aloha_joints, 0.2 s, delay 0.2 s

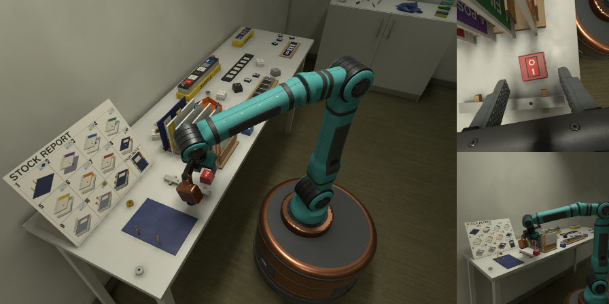R joints -41 -3 107 -17 92 -47, 484 279 91, 0 -39 -92, -100 0 0, 64. Camera 184 938 873, 22 -68 -70, -95 -31 1
[-0.715, -0.052, 1.865, -0.302, 1.598, -0.823, 0.58]

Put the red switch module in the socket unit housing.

[-0.693, -0.055, 1.917, -0.303, 1.551, -0.812, 0.58]
